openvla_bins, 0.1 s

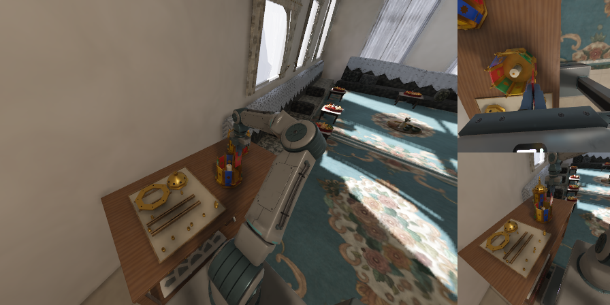R 56 5 852, -1 79 61, 67 46 -58, 3. Base. Camera 795, 1 -79 -61

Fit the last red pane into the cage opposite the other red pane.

128 132 131 128 128 128 0 128 128 128
